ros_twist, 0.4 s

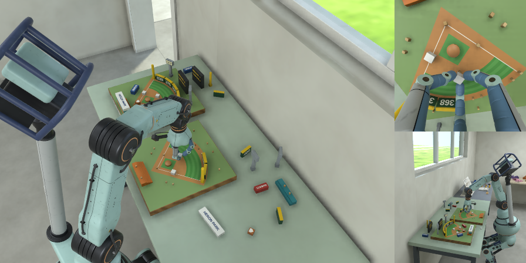R 395 163 62, -2 0 -100, 82 57 -2, 18, tips 0 -17 146, 14 8 145, -15 8 145. Base. Camera -77 -582 1154, 41 54 -74, 79 -61 -1

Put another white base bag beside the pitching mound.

twist: {linear: {x: 0.001, y: 0.001, z: -0.016}, angular: {x: 0.00, y: 0.00, z: 0.00}}
gripper: {position: 0.003}
thumb: {thumb_x: 0.000, thumb_y: 0.000, thumb_z: 0.000}
index: {index_x: 0.000, index_y: 0.000, index_z: 0.000}
middle: {middle_x: 0.000, middle_y: 0.000, middle_z: 0.000}
cmd_vel: {linear: {x: 0.000, y: 0.000}, angular: {z: 0.000}}
